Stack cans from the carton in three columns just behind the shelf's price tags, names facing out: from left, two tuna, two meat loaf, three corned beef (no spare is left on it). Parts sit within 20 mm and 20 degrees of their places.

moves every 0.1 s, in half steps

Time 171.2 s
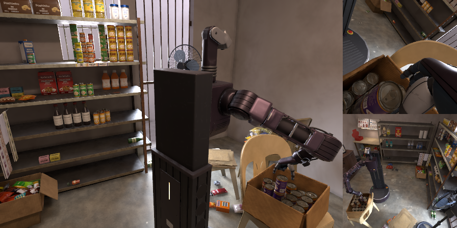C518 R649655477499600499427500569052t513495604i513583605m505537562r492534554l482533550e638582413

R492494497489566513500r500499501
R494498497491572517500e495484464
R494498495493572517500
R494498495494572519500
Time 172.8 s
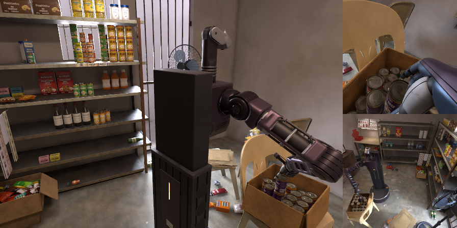C518 R642654473472589535579500562052t513495604i513584605m505537562r492533555l482533550e619585385

R489502493517576507500
R489502491517576507500
R487504491518574504500
R485504493518574500500e360590528
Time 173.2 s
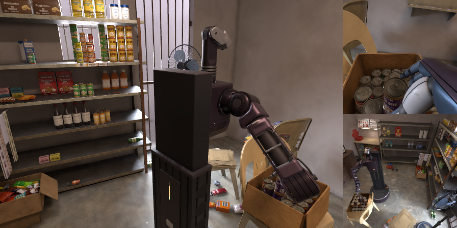C518 R641654472493582556599500512052t513495604i513584605m505537562r492533555l482533550e597602383

R481510494518574498500
R475514492518574496500
R471522490518574496500e335568589
R467526491518574494500e360550593
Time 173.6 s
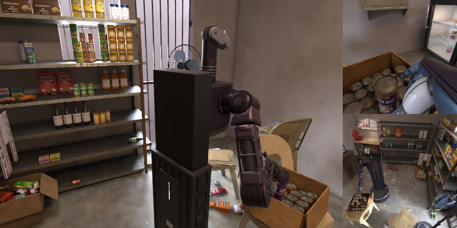C518 R638655470523575562594500465052t513495604i513584605m505537562r492533555l482533550e569616395

R465530493515574493500e397532587
R465530495515574489500e433524578
R468526499513570487500e464518569
R472522502511562487500e487518559
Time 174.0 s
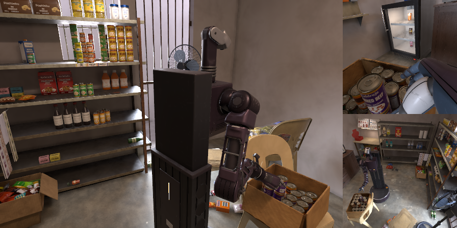C518 R633660467555567550567500426052t513495604i513584605m505537562r492533555l482533550e554621409

R478516504507548491500e502514546
R488510505506526495500e506510526
R496504504502510498500
hold
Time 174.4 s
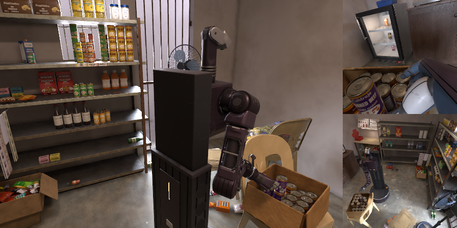C518 R631662467568562539550500413052t513495604i513584605m505537562r492533555l482533550e554623415

hold
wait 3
R502502502
hold
hold
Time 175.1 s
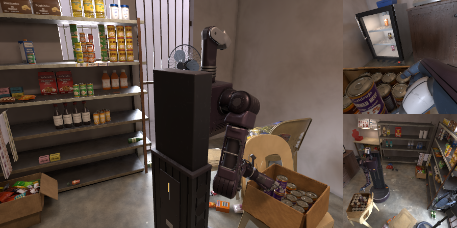C518 R632663467568562539550500413052t513495604i513584605m505537562r492533555l482533550e555623415

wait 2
Rt500499500m500500502
Rt500498500i502502500m499502515
Rt500496499i505504499m499517533
Rt500495499i506505499m500537539
